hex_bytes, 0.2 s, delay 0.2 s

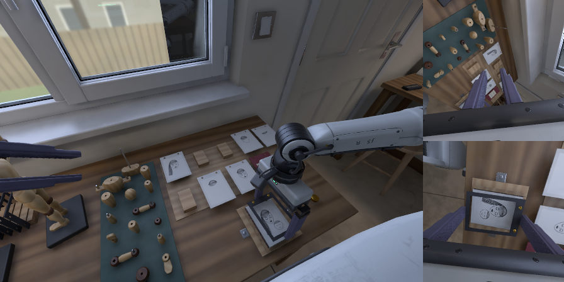R 175 503 218, 5 99 -11, -40 12 91, 123. L -247 249 189, 25 76 60, -15 -58 80, 30. Base. Camera 570, 0 70 71, 100 0 0

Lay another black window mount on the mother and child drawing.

7FC802896767808801000800800800800800800C48800800800
